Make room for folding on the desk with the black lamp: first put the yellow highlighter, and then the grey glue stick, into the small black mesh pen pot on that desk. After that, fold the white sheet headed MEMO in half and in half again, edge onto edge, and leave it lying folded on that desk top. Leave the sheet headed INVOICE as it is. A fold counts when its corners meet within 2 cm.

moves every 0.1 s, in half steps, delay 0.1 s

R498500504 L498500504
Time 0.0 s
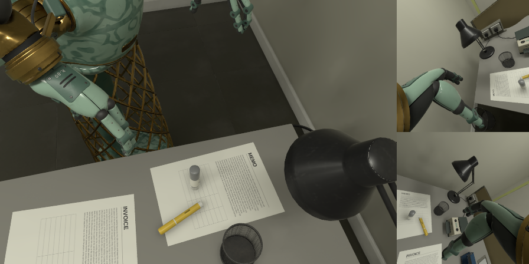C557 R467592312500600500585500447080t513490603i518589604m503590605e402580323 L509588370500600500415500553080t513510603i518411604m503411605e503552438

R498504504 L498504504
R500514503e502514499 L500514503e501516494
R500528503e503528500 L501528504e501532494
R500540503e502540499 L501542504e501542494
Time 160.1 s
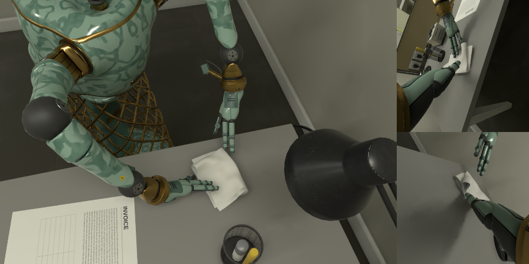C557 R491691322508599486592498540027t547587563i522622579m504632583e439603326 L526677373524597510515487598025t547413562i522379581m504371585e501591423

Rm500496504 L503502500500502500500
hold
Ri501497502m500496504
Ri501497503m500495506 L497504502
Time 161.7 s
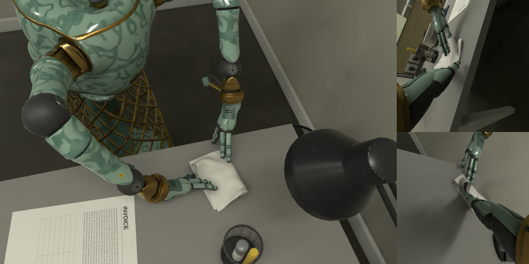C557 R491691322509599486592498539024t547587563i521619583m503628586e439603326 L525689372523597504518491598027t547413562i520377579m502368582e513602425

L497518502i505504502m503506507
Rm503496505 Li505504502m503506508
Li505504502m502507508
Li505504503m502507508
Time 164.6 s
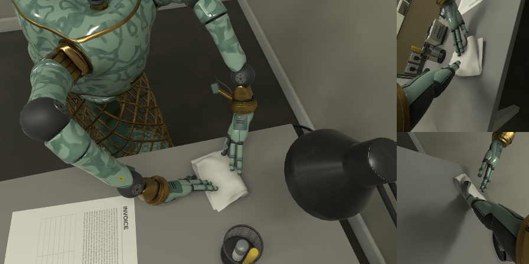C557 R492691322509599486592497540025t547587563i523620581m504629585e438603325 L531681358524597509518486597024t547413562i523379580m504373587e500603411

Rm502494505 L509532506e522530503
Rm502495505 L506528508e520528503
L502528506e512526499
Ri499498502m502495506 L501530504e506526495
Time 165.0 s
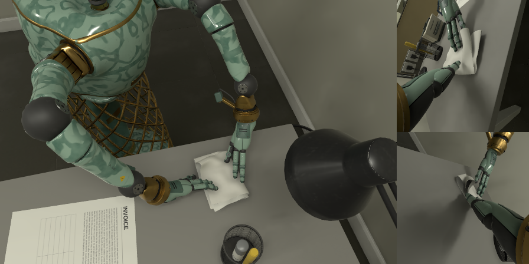C557 R491691322508599486592498540025t547587563i523622580m504628584e438603326 L533688357524597509518487597027t547413562i523378580m504369583e505609412

L501526504m500504505e502522493
Rm502495506 Li501506506m501507508
Rm502494507 Li501507508m501508509
L500514503i501508509m501509510
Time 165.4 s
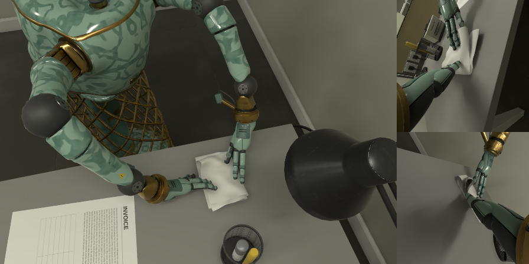C557 R491691322508599486592498539024t547587563i522621581m503628585e439603326 L533690358523597505519490598029t547413562i522375576m503366579e507611413

Ri500499502 L499496506t499500500i501508509m501509511
Rm502495507 L501474504i501508510m502510511
L500458497i501507508m501508509
Ri500498502 L499450486i501502503m501504504e479484491
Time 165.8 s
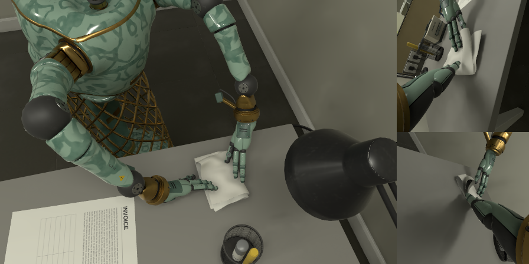C557 R491691322509599486592498540026t547587563i522621581m504630584e439603326 L533687357523597507519489598023t546413562i522381583m504373588e506609413

Rm501493508 L502470472t501500500i500497497m500497498e488514484
Rm501493508 L504500462i500496495m499495495e498548477
Ri501498502 L505524476i499497496m499495495e507552485
Rm501493507 L509534499e512540499
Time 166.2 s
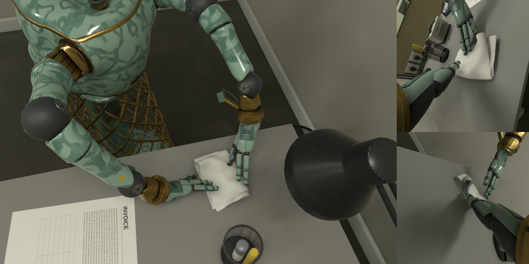C557 R492691322509599486592498540025t547587563i522621581m504630585e438603325 L534681351524597509518486597022t547413562i523381584m504374589e503611409

L510534507i500499499e511534502
L508530507m500499499e512534499
L503528508m500500499
L500528507i499501502m500501501
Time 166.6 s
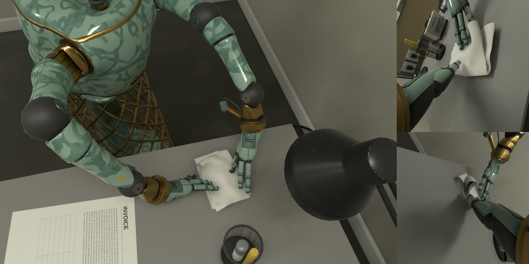C557 R492691322509599486592498540025t547587563i522620582m503629585e438603325 L536688350524597509518487597026t547413562i523378580m504369583e506618409

Ri501499501m502493506 L499526506i499503504
Li500505506m500504504
R499508498 Li500506508m501505505
Rm504494507 L499512506i500507509m501505506
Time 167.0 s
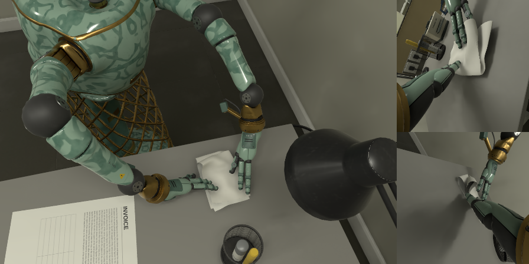C557 R491691322508599486592498539024t547587563i522620582m502629585e439603326 L536690350523597505519491598029t547413562i522375576m503367580e507620410

L499490506i500508510m501506506
L500466507m501506506
L504442519i500506506m501504502
Ri500498502m502492508 L509424533m500500499
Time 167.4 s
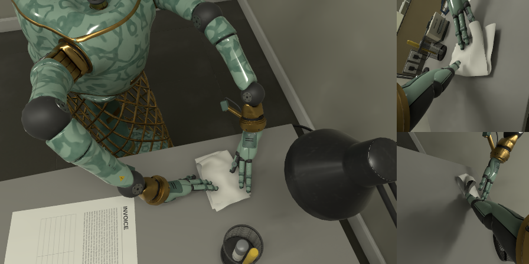C557 R492691322509599486592497540026t547587563i523621580m504630584e439603326 L536686350523597507519488598023t547413562i522381584m504373588e506617410

R496504505 L517418547i500497497m500498497
Rm502492508 L524424557i500496495
Rm502492508 L521444549i500496496m500498498
L515462534
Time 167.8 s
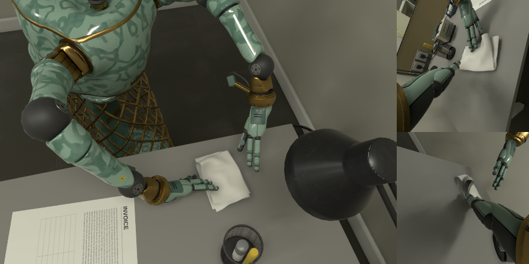C557 R492691322509599486592497540024t547587563i523620582m504629585e438603325 L540669359524597509518487597023t547413562i522381584m504372587e507602417

Ri499499501m502492508 L506482518
L500494507i500500499
Ri499500501 Li500501500
Li500500499
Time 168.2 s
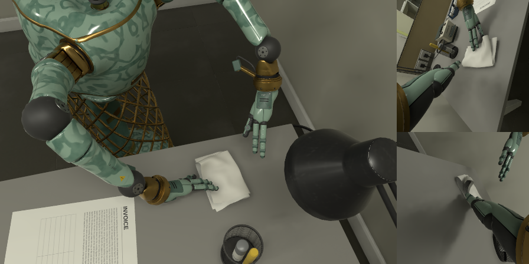C557 R492691322509599486592497540024t547587563i523620582m504629585e438603325 L543664363524597509518486597025t547413562i522379582m504371586e507598421

hold
R497498502m501492508
R497480502
R498466504i500500499 Li500500501
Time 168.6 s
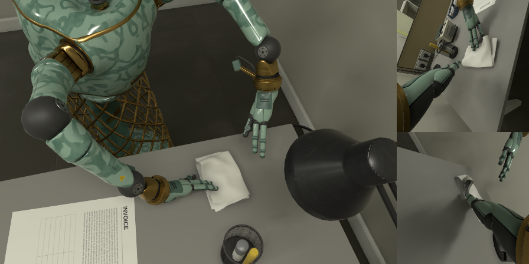C557 R492690322508599486592498540024t547587563i522620582m504628586e438603326 L542664363524597509518486597025t547413562i522379581m504371586e507598421

R498458504m500497503
R495456504m499505496
R491458501m499507494
R480456497m499506494
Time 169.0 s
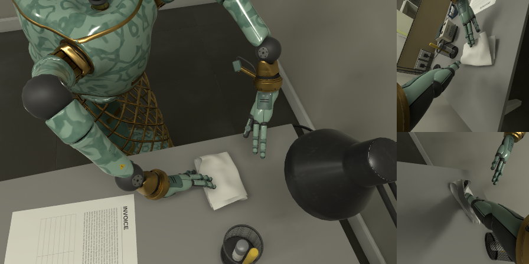C557 R491682322507599485592500540022t547587563i522620581m505623592e440594332 L543664363524597509518486597025t547413562i522379581m504371586e507598421

R465452489 Li500500499
R453446483e472468523
R442444478m500500499
R444450481
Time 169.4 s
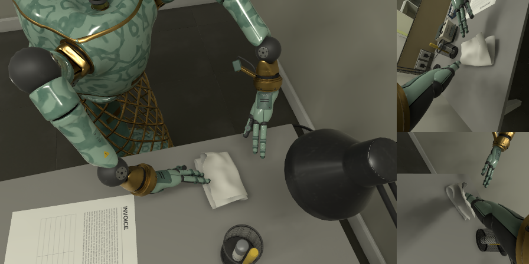C557 R484671319507599485592500540024t547587563i522620581m504628587e436586338 L543664363524597509518486597024t547413562i522380581m504371586e507598421

R459462488m500500499
R477478492m500499500 Li500500501
R490492497m500503496
hold
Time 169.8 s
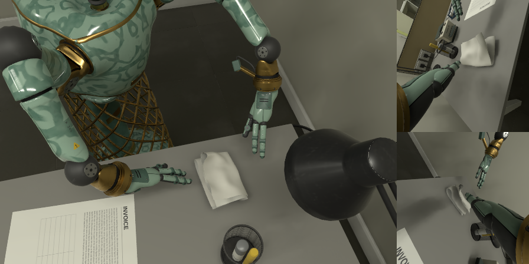C557 R475663315507599485592500540023t547587563i522620581m504625590e430581342 L542664363524597509518486597025t547413562i522379581m504371586e507598421

hold
Rm500503496 Li500500499
R506502515500504500500m500499500
R518506534498512501500m500503497 Li500500499
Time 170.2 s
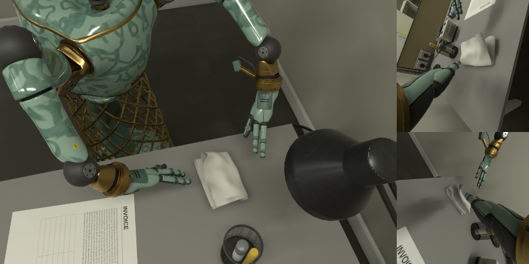C557 R475663315506599485592500540023t547587563i522620581m504626589e430581342 L543664363524597509518486597025t547413562i522380582m504371586e507598421

R530512555497522502500
R543516573497532502500m500504495
R542520574497532502500m500500499e482512476
R527526564499524506500e454550420
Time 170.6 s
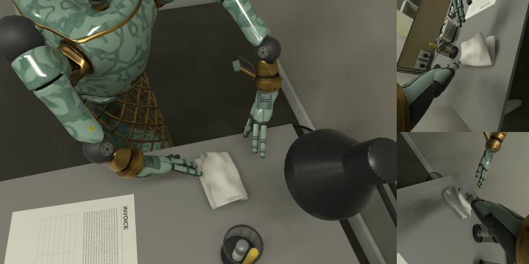C557 R482665325502598483597502524024t547587563i522620581m504628587e432579346 L543664363524597509518486597024t547413562i522380581m504371586e507598421

R517526550501518504500m500499500e462576404
R510530530498514501500m500504495e491574427 L491508491
R503544515497508500500e509566449 L483522480500502500500
R497556510e514562458 L475534469500504500500
